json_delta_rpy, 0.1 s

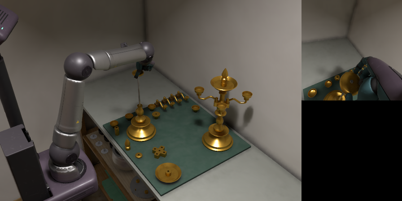R 541 242 385, -22 25 -94, 77 64 -1, 31, tips 14 16 109, 15 79 110, 6 45 62, -10 43 56, -22 42 51. Base. Camera -157 -1001 1258, 42 69 -59, 84 -54 -3

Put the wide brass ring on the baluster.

{"arm": {"position": {"x": -0.3, "y": 0.0, "z": -13.4}, "grip": 0.17}}
